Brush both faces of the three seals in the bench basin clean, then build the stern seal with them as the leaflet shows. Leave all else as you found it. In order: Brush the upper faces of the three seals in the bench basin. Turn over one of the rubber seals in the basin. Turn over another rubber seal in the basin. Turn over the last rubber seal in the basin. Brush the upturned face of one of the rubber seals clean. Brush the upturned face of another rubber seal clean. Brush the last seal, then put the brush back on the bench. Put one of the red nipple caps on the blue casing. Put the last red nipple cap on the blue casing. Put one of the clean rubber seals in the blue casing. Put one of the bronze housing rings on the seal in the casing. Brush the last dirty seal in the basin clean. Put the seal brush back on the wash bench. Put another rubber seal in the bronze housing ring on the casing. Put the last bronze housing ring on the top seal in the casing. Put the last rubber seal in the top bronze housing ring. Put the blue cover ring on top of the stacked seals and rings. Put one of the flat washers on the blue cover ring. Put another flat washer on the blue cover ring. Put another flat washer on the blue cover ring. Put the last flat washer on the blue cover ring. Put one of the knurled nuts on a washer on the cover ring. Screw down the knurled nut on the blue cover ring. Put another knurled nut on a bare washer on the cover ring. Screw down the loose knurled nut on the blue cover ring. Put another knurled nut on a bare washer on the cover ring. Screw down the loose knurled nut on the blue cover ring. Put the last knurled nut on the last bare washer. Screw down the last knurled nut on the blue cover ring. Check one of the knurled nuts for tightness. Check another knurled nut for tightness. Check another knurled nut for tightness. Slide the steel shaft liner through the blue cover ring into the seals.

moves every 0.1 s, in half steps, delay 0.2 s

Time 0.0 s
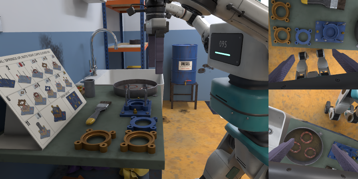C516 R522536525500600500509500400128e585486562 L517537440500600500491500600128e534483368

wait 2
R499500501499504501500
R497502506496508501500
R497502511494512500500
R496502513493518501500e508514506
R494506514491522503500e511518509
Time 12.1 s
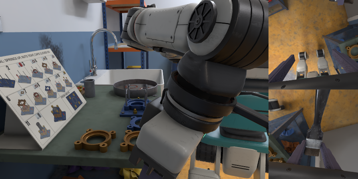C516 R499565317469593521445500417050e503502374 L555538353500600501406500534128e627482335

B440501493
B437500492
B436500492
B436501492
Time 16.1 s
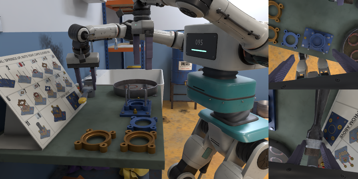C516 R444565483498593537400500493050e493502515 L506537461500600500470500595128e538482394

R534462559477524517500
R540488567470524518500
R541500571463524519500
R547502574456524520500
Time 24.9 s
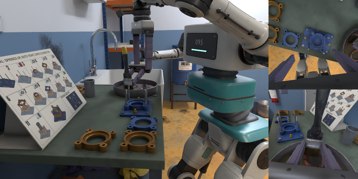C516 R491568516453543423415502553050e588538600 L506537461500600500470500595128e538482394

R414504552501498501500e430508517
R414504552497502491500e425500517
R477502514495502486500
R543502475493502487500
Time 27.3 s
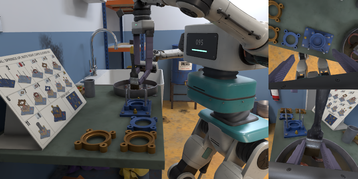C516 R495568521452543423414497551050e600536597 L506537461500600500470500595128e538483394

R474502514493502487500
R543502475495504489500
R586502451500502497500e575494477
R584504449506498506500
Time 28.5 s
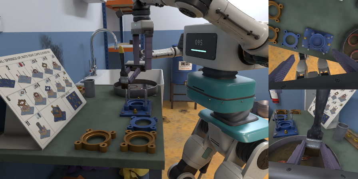C516 R485568528455542421414504552050e586535602 L505538461500600500470500595128e538482394

R523502489508498511500
R458502532508498511500
R418502557501498501500
R417504558496500493500
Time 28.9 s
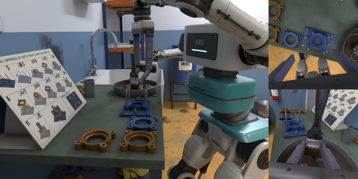C516 R495568522452543423414497552050e600534597 L506537461500600500470500595128e538483394

R477502522493502487500
R546502481495504489500e540494489
R586502456501502499500e583496473
R584504458507498507500e581480472
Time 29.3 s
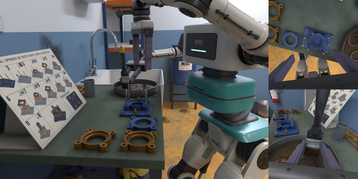C516 R486568529455542421414504551050e588535601 L505538461500600500470500595128e538482394

R524504491507498510500e527476493
R458502529507498510500e464496515
R421502551501498501500e427506528
R423504550497500491500e423504527
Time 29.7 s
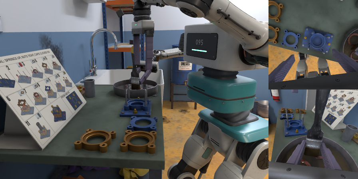C516 R497568524452542423414497552050e602532597 L506537461500600500470500595128e538482394

R476504515495502486500
R539502479495504489500
R577502456500502497500
R576504457506498506500
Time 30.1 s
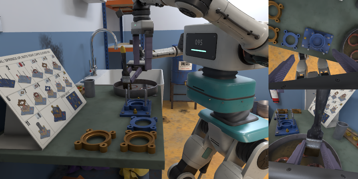C516 R487568530455542421414504551050e589533601 L505538461500600500470500595128e538482394

R521504488508498511500
R463502522507498510500
R426502544501498501500e433516526
R423504547496500493500
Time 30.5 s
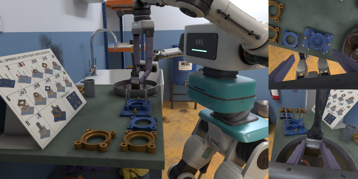C516 R497568525452543423414497552050e602532597 L506537461500600500470500595128e538482394

R476504515493502487500
R537502478495504489500
R574502456500502497500
R573504457507498507500
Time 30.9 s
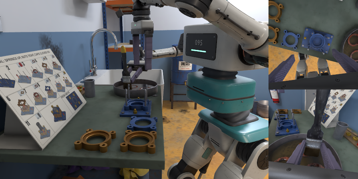C516 R488568530455542421414504552050e590533601 L505538461500600500470500595128e538483394

R520504489508498511500e526504486
R463502522507498510500e472516508
R426502544501498501500e433514526
R424504545494500491500
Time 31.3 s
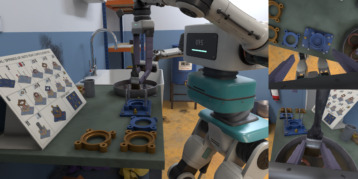C516 R496568525452542423414497552050e602532597 L506537461500600500470500595128e538483394

R477504514493502487500
R537502478496504487500
R574502456500502497500
R574504456507498507500
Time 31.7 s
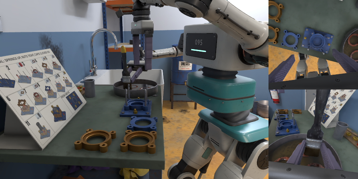C516 R487568530455542421414504552050e590534601 L505538461500600500470500595128e538482394

R523504486508498511500e527506485
R463502522507498510500e474516508
R426502544501498501500e433514526
R427504545496500493500
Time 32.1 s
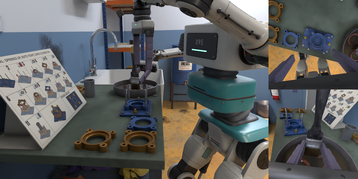C516 R496568525452543423414497552050e602532597 L506537461500600500470500595128e538482394

R477504514493502487500
R537502478495504489500
R576502455500502497500
R576504455506500506500
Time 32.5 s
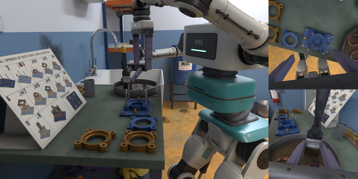C516 R486568531455542421414503551050e590534601 L506538461500600500470500595128e538482394

R521504488508498511500e524480493
R463502522507496510500
R426502544501498501500
R426504547497502491500
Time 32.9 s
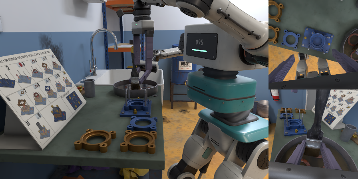C516 R496568525452542423414497551050e601531597 L506537461500600500470500595128e538482394

R479504515495504486500
R537502478495504489500
R574502456500500497500
R574504456507498507500e571492473
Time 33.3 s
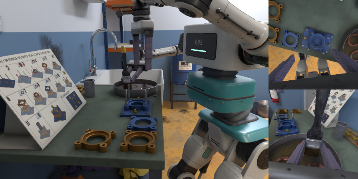C516 R487568530454542422415504552050e590531602 L505538461500600500470500595128e538482394

R520504486508498511500e530506488
R463502522507498510500
R427502545501498501500
R426504547496502493500
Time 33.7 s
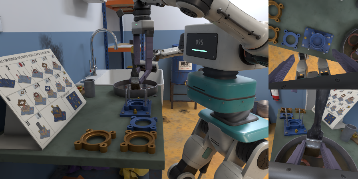C516 R496568525452543423414497551050e601530597 L506537461500600500470500595128e538482394

R477504514493502487500
R539502477495502489500
R574502456500502497500e567494477
R574504456507500507500
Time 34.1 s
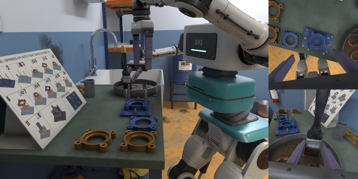C516 R487568531455542421414504551050e589531602 L506538461500600500470500595128e538482394

R520504486508498511500
R469502516508496511500
R463502522
R481502512
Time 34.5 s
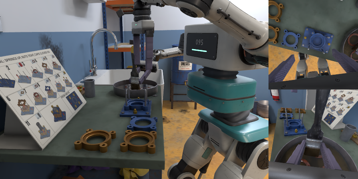C516 R496568525452542423414497551050e601530597 L506537461500600500470500595128e538482394

hold
R497502503503502503500
R500500503501498501500
R516492502501482499500
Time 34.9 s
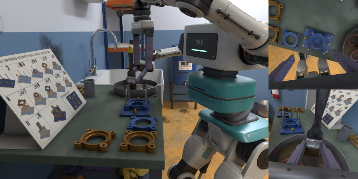C516 R493568527452543423414495551050e597531599 L506537461500600500470500595128e538482394

R534482501500464494500
R544482499499452493500
R547494499496450493500
R534510501496464496500
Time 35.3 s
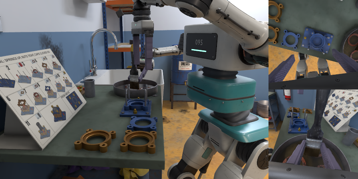C516 R498566527468544416406497534050e594531600 L506537461500600500470500595128e538482394

R518520499497480497500
R510516499e487506501
R503506500501498499500
hold
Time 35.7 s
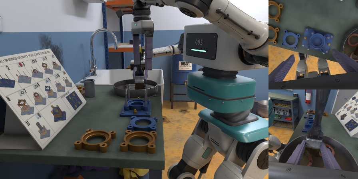C516 R504568527490543410401501511050e584531603 L506537461500600500470500595128e538482394

hold
R527502496500500492500
R555502494499500487500
R575502494500500497500
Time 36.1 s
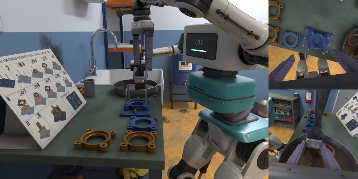C516 R505568527491543410401501511050e584531603 L506537461500600500470500595128e538482394

R575504494503498509500e584508469
R523504498503498514500
R462502504501498513500
R422502509501498501500
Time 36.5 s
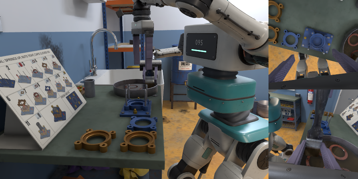C516 R519568526489543410401499511050e599532598 L506537461500600500470500595128e538483394

R418504510502500490500
R474504502499502484500
R541502496500504486500e538500491
R581502492501502499500
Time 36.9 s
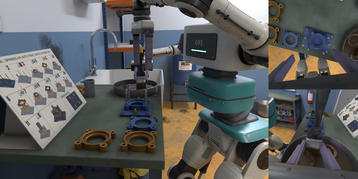C516 R505568527493542410400502509050e584531603 L506538461500600500470500595128e538483394

R579504493503500509500
R523504498503498514500
R462502504503498514500
R421502510501498501500
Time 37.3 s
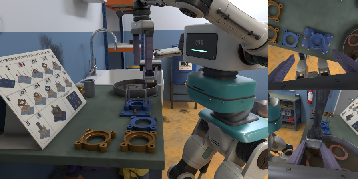C516 R519568526489543410401500512050e599532598 L506537461500600500470500595128e538483394

R418504510502502490500e408496528
R476504501500502486500e466494511
R542502498500504486500e538498491
R579502493501502499500
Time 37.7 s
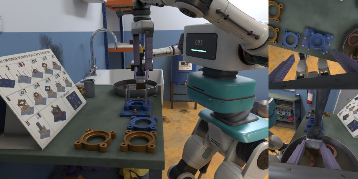C516 R505568527492543410400502509050e585532603 L506538461500600500470500595128e538483394

R577504493503500509500
R523504498503498514500
R463502505503496514500
R422502509501498501500
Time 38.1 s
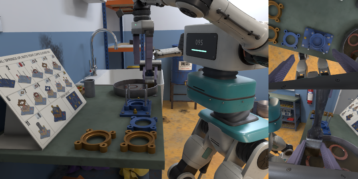C516 R518568526489543410401500512050e598532598 L506537461500600500470500595128e538483394

R419504508502502490500e409498527
R474504502500504486500e467496509
R541502496499504487500e537492492
R581502492500502497500e582500476
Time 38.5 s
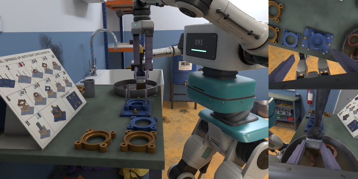C516 R505568527492543410400502509050e585533602 L506537461500600500470500595128e538482394

R579504493503498509500e588506468
R524504499504498513500e534510484
R462502504503498511500
R422502509501498501500
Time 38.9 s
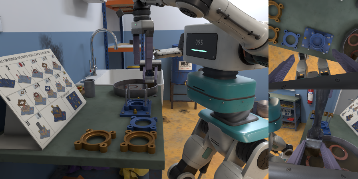C516 R519568526489543410401499511050e599533598 L506537461500600500470500595128e538482394

R418504510500500492500
R476504504500502486500
R541502496502504487500e538498491
R581502492501502499500e584504475
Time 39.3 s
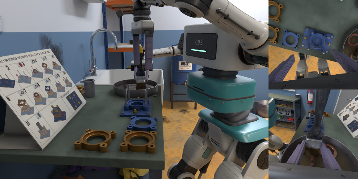C516 R505568527493542410400502509050e584533602 L506538461500600500470500595128e538482394

R579504493503500509500e590506466
R523504498503498514500
R462502504501498513500
R422502509501498501500
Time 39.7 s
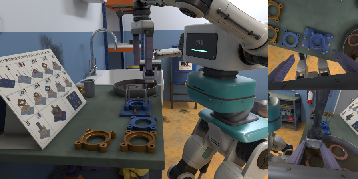C516 R519568526489543410401499511050e599533598 L506537461500600500470500595128e538482394

R418504510502502490500
R476504504500502486500
R544502497499504487500e537500489
R581502492501502499500e585508473
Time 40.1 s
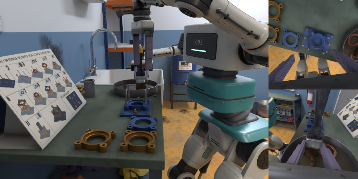C516 R505568527492542410400502509050e585533602 L506538461500600500470500595128e538482394

R578504491503500509500e587508466
R524504502504498513500
R463502511501496513500
R418502518501498501500
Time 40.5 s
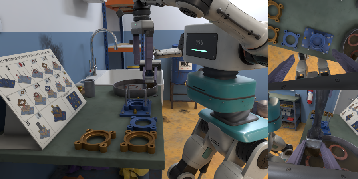C516 R518568526489543410401499512050e599534598 L506537461500600500470500595128e538482394

R411504520502502490500
R476502509500502486500e467498509
R552502502500504486500
R593502499501502499500
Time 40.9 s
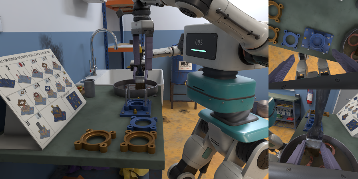C516 R505568529492542410400501509050e584533602 L506537461500600500470500595128e538482394

R589504500503498509500
R524500502503498514500
R457502508503498514500e469512511
R412502513500498503500e412506532
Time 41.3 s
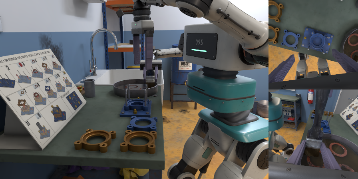C516 R520568529490543410401500511050e600534597 L506537461500600500470500595128e538482394

R406504512500502492500e400496532
R476502504500502483500e467492512
R554502498500504486500
R593502493501502499500
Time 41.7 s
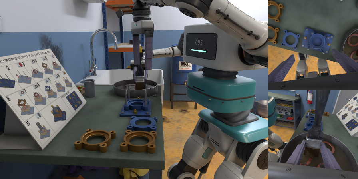C516 R504568531492543410400502509050e585534602 L506538461500600500470500595128e538483394

R589504492503500509500e597490465
R526500498503498514500e536486488
R457502505501496513500e461494518
R412502510500498503500
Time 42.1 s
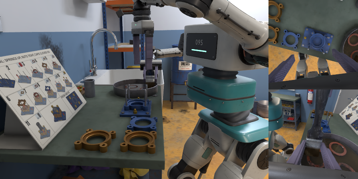C516 R520568530489543410401499512050e600533597 L506537461500600500470500595128e538483394

R408504511500502492500
R477502502500504486500
R552502494500504486500
R594502490500502497500e594502471
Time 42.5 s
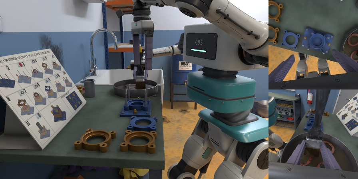C516 R504568532492542410400502509050e584531603 L506538461500600500470500595128e538482394

R589504492503498509500e597510462
R526500498503498514500
R459502504501498513500
R419502508500498503500
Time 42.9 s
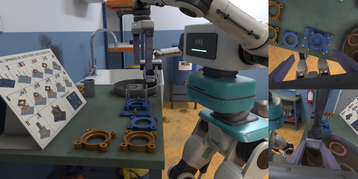C516 R520568530490543410401499511050e600532597 L506537461500600500470500595128e538482394

R415504510500500492500
R446502505
R482504501501504499500
hold
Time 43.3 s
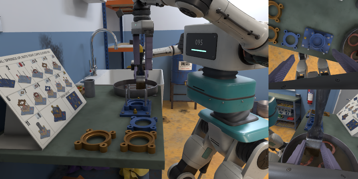C516 R504568532493542410400501509050e585532603 L506537461500600500470500595128e538482394

hold
R505500526
R515498544501500499500e523506495
R540500530500500492500
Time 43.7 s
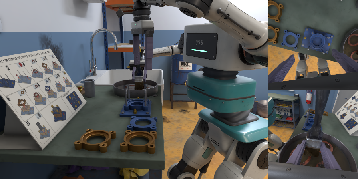C516 R503568532491542410401501510050e583531603 L506537461500600500470500595128e538482394

R565502504499500487500
R581502492500500497500
R577504490501498510500
R523502498501498516500e537518481
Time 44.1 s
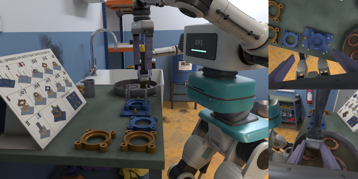C516 R513568537492543410401505511050e591531601 L506537461500600500470500595128e538483394

R462502504503498514500
R416504508501498501500
R409504510500500489500
R473502501499502484500
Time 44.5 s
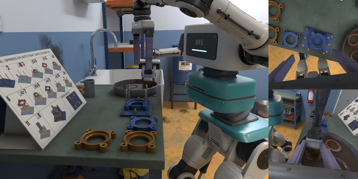C516 R516568537489542410401496510050e598534598 L506537461500600500470500595128e538482394

R550502494502504487500
R589502492501502499500e592506469
R582504493503500509500
R523502498501498513500
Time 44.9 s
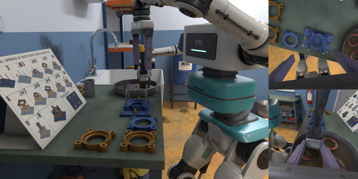C516 R513568537492543410401504511050e590531601 L506537461500600500470500595128e538482394

R462502504501496513500
R416502508500498503500
R409504510500502492500
R476502501499502484500e464494512
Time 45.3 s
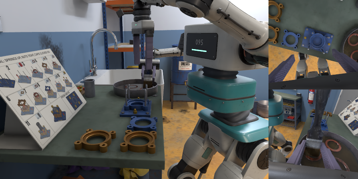C516 R514568537490542410401497509050e598534598 L506537461500600500470500595128e538482394

R551502495500504486500e543502487
R588502490501502499500
R584504492503498509500
R524502502503498514500
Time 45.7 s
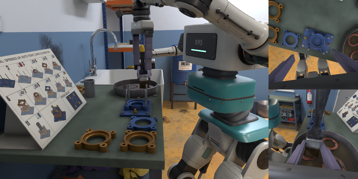C516 R513568537491542410401504511050e591533601 L506537461500600500470500595128e538482394

R462502512501498513500
R418502518501498501500
R411504517502502490500e405492534
R477502508499502484500e466498511
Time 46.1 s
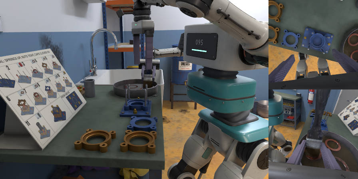C516 R514568538490542410401497510050e598534598 L506537461500600500470500595128e538482394

R554502504500504486500
R585502502501502499500
R575504500503498509500
R523504503503498514500
